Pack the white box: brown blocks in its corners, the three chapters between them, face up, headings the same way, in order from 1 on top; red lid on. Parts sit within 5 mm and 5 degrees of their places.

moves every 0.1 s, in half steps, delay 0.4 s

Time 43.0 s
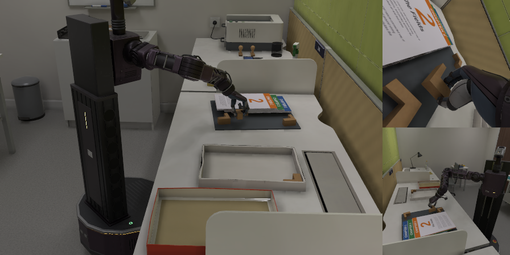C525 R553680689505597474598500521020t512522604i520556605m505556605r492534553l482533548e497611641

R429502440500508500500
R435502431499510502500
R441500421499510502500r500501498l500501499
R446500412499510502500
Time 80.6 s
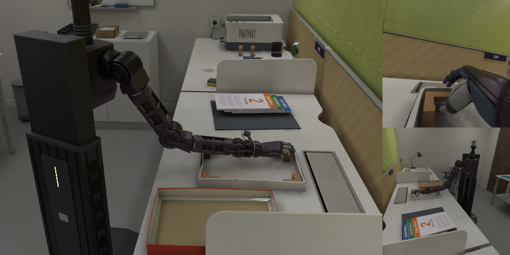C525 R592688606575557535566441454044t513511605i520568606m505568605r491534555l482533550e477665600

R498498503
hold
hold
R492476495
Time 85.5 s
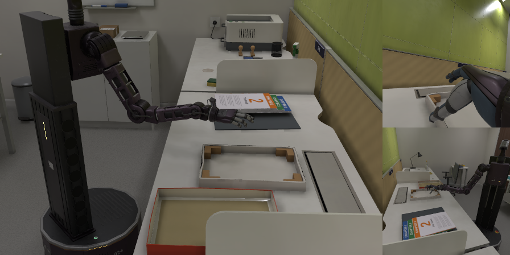C525 R551665629582557508547441434080t513492604i518587605m504586605r489567603l479553590e440665658

R503490514498496499500
R512476533496492500500
R518460558493486500500e510492492
R523446585488482500500e515490488
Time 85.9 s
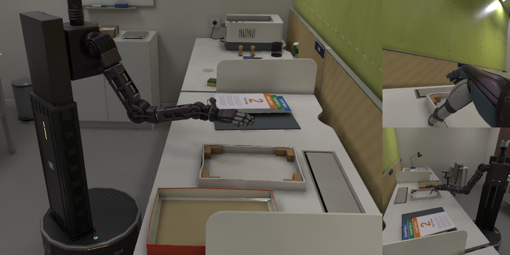C525 R551665629582557508547441434080t513490603i518589604m504589605r490589602l476586587e440665658

R521438610486478500500e517488484
R516432633484474499500e521484482
R505434654481470500500e522482480
R489444665478468501500e523480479
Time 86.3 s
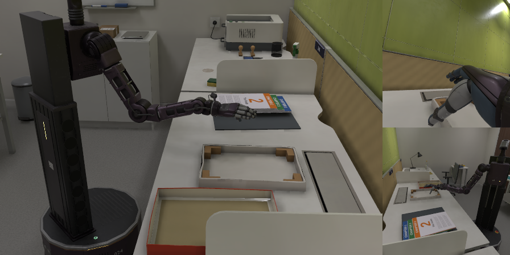C525 R554660637581557511551439440080t513490603i518589604m504589605r490590602l477585587e442664658

R471456672477468502500e521480478
R454474669477470502500e520478475
R436492663477470502500e520478475
R422508649477472502500e519480474
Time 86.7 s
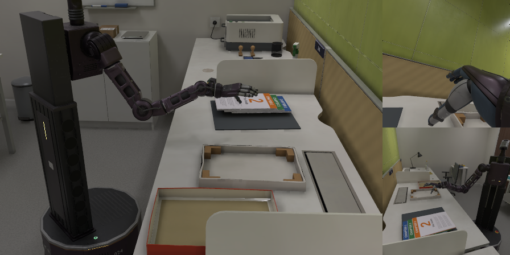C525 R557647664579559518561433457080t513490603i518589604m504589605r490590602l477585587e445661655

R411522628479474503500e516480475
R406532609482478503500e513480475
R407540586483480504500e512480477
R415542565485484505500e508484479
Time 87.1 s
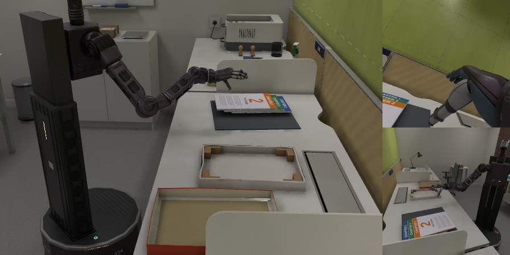C525 R547643697573564523568429481080t513490603i518589604m504589605r490590602l477585587e449657652

R425538545490486505500e507486481
R439532530492490505500e507488485
R458524519493492503500e505492489
R478512510e504494493
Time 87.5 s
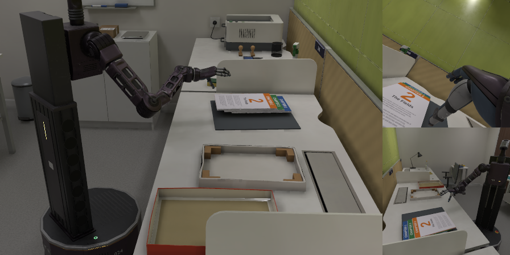C525 R529650717569568525570429500080t513490603i518589604m504589605r490590602l477585587e452654648

R490504505
hold
hold
hold
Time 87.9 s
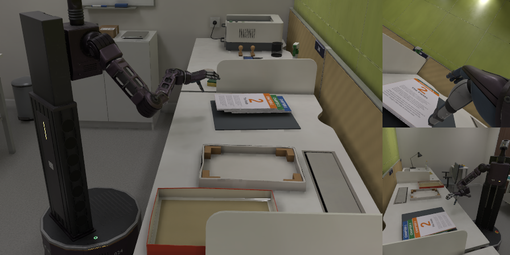C525 R519656722566571525572431508080t513490603i518589604m504589605r490590602l477585587e453652645

hold
hold
R500500500
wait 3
R497528536495514490500t500507501i500492501m500492500r500492500l500492504
R494558570489526476500t500511501i500488501m500488500r500488500l500489505
R493576590486530470500t500515501i500487500m500488500r500489500l500489504e447570642
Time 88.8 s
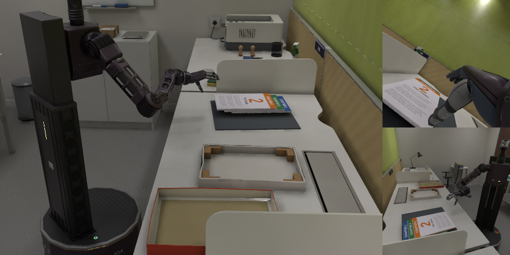C525 R518657722566571525572431508080t513490603i518589604m504589605r490590602l477585587e453652645

R495574580486526473500t500512500i500489500m500488500r500489500l500488501e450546629
R502566553492518483500t500512500i500488500m500488500r500489500l500488500e469522591
R510554525t500512500i500488500m500488500r500489500l500492499
R512540507499502497500t500501500i500499500m500498500l500501500
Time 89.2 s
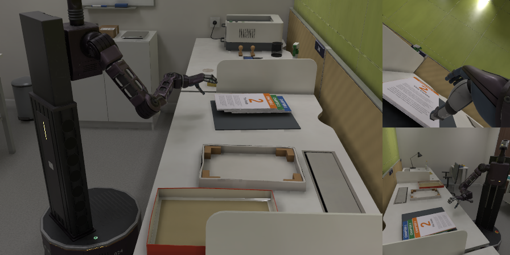C525 R519664730574565514566425504068t513498605i518579606m504580605r490580602l477577591e450658655

R508528503t500507499i500498499m500499499r500493500l500499500
R502512504498500499500t500503500i500496500m500495500
Rt500504500i500495500m500495500r500496500
Rt500503500m500495500
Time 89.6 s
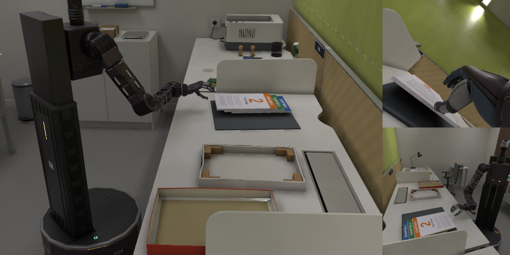C525 R520676739582558503558418501039t513513605i518564605m504565605r490567602l477563592e444664674

R498498499t500508499i500497500m500499500
Rt500501500i500499500
Rt501507498i500495499m500497499
R500504500t500498500i500501500m500499500
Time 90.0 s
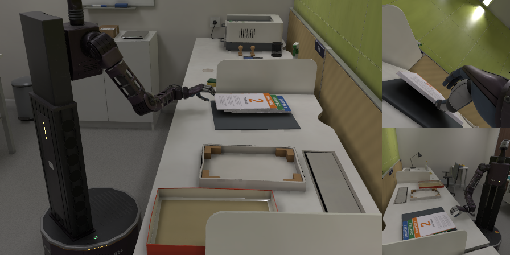C525 R521678739582557502557418502032t513516605i518561605m504562605r490561602l477563592e444664676

R509522501500502500500
R518540502
R529538502t500498501
R538526503
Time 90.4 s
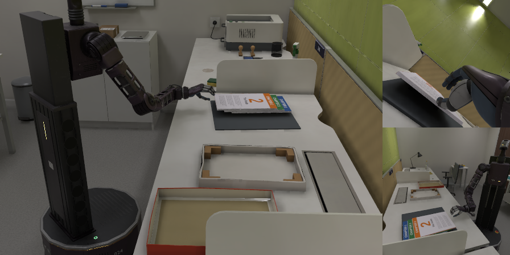C525 R521678739582557502557418502023t513522603i518558605m504560605r490561602l477563592e444664676

R546510502
R545504500
R536500499
R526498500
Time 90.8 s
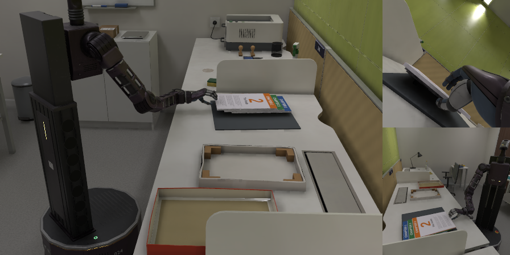C525 R526685739582557502557418501029t513519604i518560605m504560605r490561602l477563592e444663679

hold
hold
hold
hold
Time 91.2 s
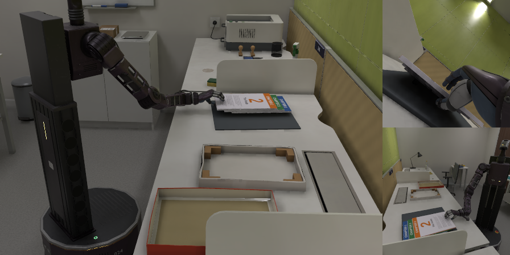C525 R534686739582557502557418501029t513519605i518560605m504560605r490561602l477563592e449659684

Rt500506500i500495500m500495500r500494500l500495500
hold
Rt500501500i500495500m500495500r500494500l500495500
Ri500495500m500495500r500494500l500495500
Ri500495500m500495500r500494500l500495500
Ri500495500m500495500r500494500l500495500
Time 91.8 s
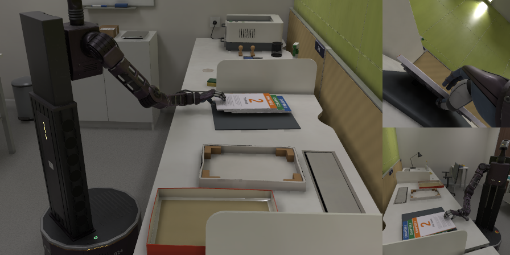C525 R535686739582557502557418501027t513519605i518559605m504559605r490559603l477562592e449658685

Ri500495500m499500500r500494500l500495500
Rt501511498i500496499m500498499r500498499l500495500
Rt503529490i499489495m500494497r500496498l500496500
Rt505541479i499481490m501489494r501493497
